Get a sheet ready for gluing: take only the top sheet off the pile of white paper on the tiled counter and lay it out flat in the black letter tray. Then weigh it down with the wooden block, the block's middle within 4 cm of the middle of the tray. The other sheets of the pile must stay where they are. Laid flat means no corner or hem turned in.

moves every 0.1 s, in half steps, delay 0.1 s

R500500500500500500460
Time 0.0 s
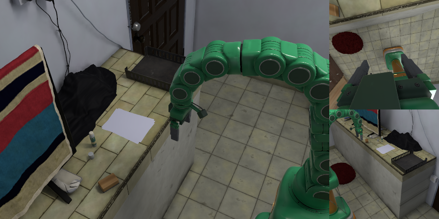C545 R513727449500600500546500589094e572633435

R494502506500494500500
R485508517500486500500
R472514530500476500500
R464522539500468500500
R458526544500464500500
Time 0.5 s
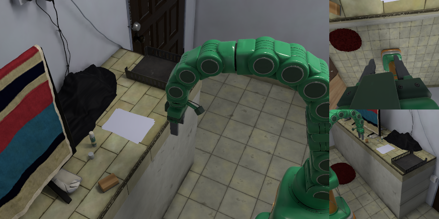C545 R508729454500600500534500594054e569635439

R455528550500464500500
R450528554502464501500
R449530555502462501500
R452530555502462501500
R449530555502462501500
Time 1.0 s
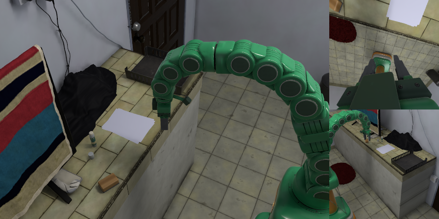C545 R496737468501600500500500600054e557644450

R449530555502464501500
R449528555501464503500
R448528553501462503500
R448528553502462501500
R450532554500464500500
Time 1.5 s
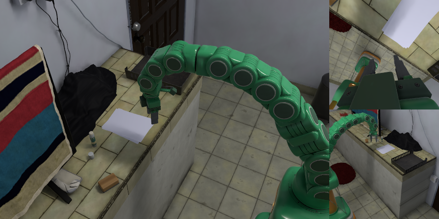C545 R481745484500600500463500593054e541659461

R453536553500464500500
R454542551502462501500
R455546545502462501500
R461558539502462501500
R466562535501462503500
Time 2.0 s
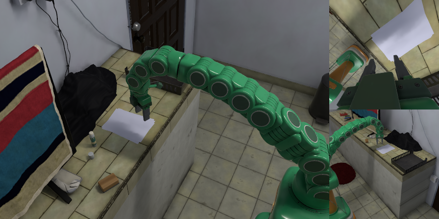C545 R469757497501600500434501575054e528676469

R472570530502464501500
R476570523502464501500
R483566515501464503500
R491560511499466502500
R494540506500476500500
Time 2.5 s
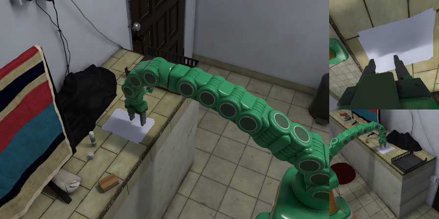C545 R464773503500600500414500552054e522688473

R496526502502488501500
R497514501
hold
hold
hold
hold
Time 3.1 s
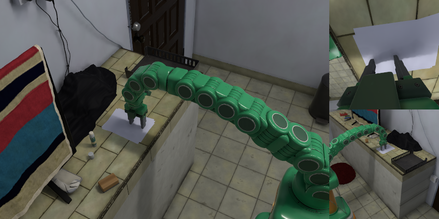C545 R463779503500600500410500544054e520692474

R501500498
R499504497
R497508498500498500500
R497510498
R498510499500498500500
R498510499
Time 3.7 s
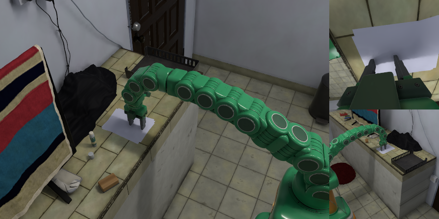C545 R463781503500600500410500543054e520693474

R498510499
R500500500
hold
R500500500
hold
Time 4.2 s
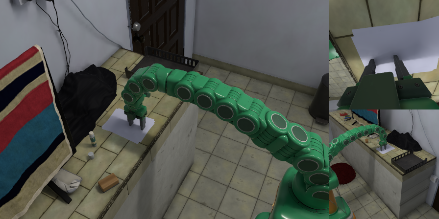C545 R462781503500600500410500543054e520693474

hold
hold
hold
R500502500
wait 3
R500502500498498499500
hold
R500502500500500500500
R501504498500500500490
R501502498500500500500
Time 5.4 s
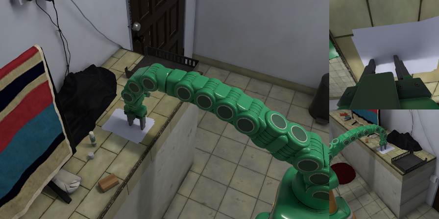C545 R462781503500600500410500543054e520694474

hold
hold
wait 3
R500502500500500500490
R500502500500500500490
R500502500500500500490
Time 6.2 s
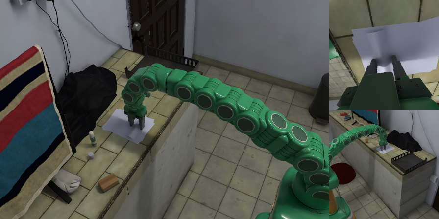C545 R462781503500600500409500542035e520694474

hold
hold
hold
R500502500500500500490
hold
R500502500500500500497
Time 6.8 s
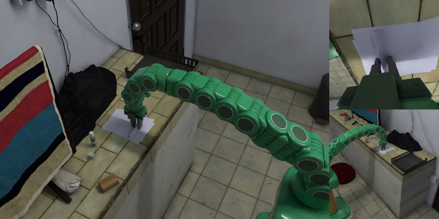C545 R462781503500600500409500542020e520694474

hold
R500502500500502500491
hold
R500502500500500500497
hold
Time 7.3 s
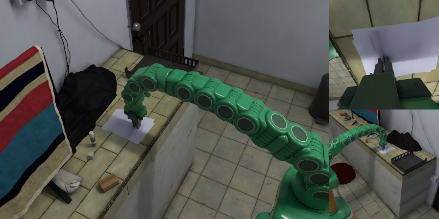C545 R462781503500600500410500543002e520694474

R500496500500500500506
R500484500
R500464500
R500444500
R500426500
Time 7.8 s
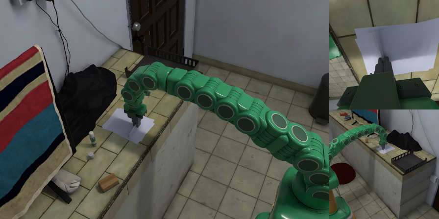C545 R463777503500600500410500543006e520692474

R499410502
R502398501
R501394503501500498500
R503396511504500500500
R507400523506500506500
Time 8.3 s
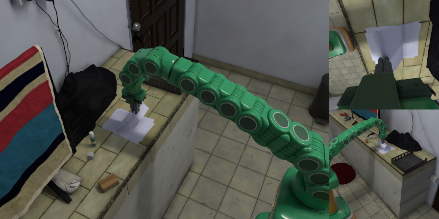C545 R463753503500600501410500543006e522682472

R516410543508500510500
R525428565509502508500
R535450583510502506500
R540474594508500505500
R544490599506500501500e525502546
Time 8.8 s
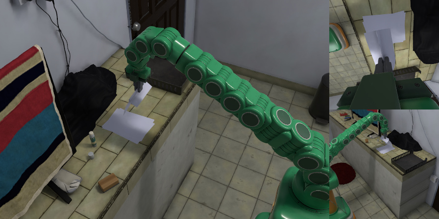C545 R468732516493599508410490543006e530672477

R544498599507500500500
R544500599509502501500
R546502600509502501500
R543500600508500503500
R542500599510500504500
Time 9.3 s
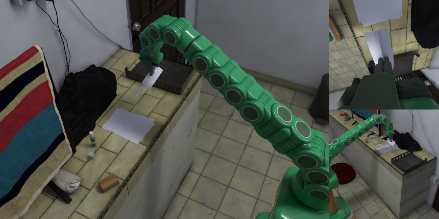C545 R481730543492599515411486543006e537673490

R543498598512502503500
R543496600514502504500e525514544
R543496600513502506500e525518544
R544498603515502507500
R545504601514502504500
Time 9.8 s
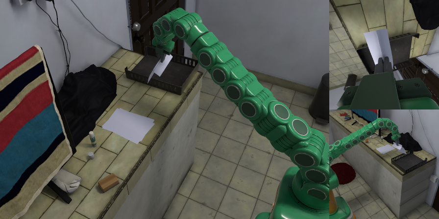C545 R492730569489596525412479542006e543679503

R544512596515502502500
R544532589512502500500
R540552572507500497500e514544542
R534578547500500493500e505550534
R524592518495502490500e498540518
